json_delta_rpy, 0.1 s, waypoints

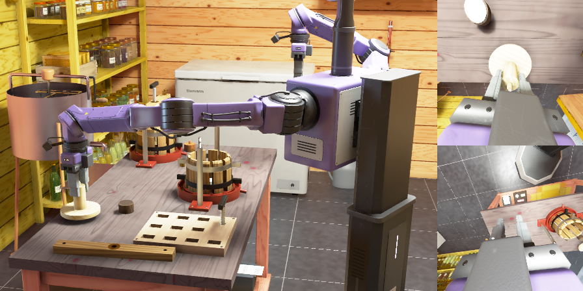R 361 -219 341, 0 0 -100, -53 85 0, 27. L 547 598 86, 0 0 -100, -38 93 0, 35. Base. Camera -875 1520 712, 65 -70 -28, -73 -68 0

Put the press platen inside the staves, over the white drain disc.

{"right": {"position": {"x": -0.5, "y": -0.9, "z": 0.5}, "rotation": {"roll": 0.0, "pitch": -0.1, "yaw": 0.0}}, "left": {"position": {"x": -14.6, "y": -42.3, "z": 76.4}, "rotation": {"roll": 0.1, "pitch": -0.1, "yaw": 0.0}, "grip": 0.00}, "base": {"forward": -0.2, "left": 0.0, "turn_left": 0.0}}
